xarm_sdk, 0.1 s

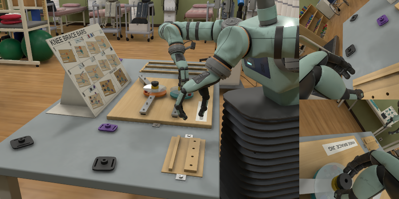R 426 -24 70, 0 -1 -100, 7 100 -1, 33, tips 12 16 104, 20 62 105, 6 62 105. L 521 360 124, 0 0 -100, -100 0 0, 31, tips 13 -18 104, 20 -61 105, 5 -62 105. Base. Camera 759 996 432, -18 -91 -37, -98 20 -1
right.set_servo_cartesian([425.9, -23.8, 70.3, -179.3, 0.3, 175.8])
right.set_gripper_position(345)
right.move_thumb(12.4, 16.3, 104.2)
right.move_index(20.0, 61.6, 105.0)
right.move_middle(5.5, 61.7, 105.4)
left.set_servo_cartesian([520.6, 360.2, 124.0, 179.8, 0.0, -89.9])
left.set_gripper_position(328)
left.move_thumb(12.5, -17.5, 104.2)
left.move_index(19.9, -60.8, 105.1)
left.move_middle(5.0, -61.7, 105.1)
base.move(0.0, 0.0, 0.0)

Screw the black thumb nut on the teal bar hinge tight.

right.set_servo_cartesian([425.9, -23.1, 69.9, -179.8, -0.2, 198.8])
right.set_gripper_position(343)
right.move_thumb(12.5, 16.1, 104.2)
right.move_index(20.1, 61.4, 105.0)
right.move_middle(5.6, 62.3, 105.4)
left.set_servo_cartesian([520.7, 360.6, 123.8, 179.7, 0.1, -89.9])
left.set_gripper_position(325)
left.move_thumb(12.5, -18.0, 104.3)
left.move_index(19.9, -60.2, 105.5)
left.move_middle(5.0, -61.4, 104.8)
base.move(0.0, -0.2, 0.0)
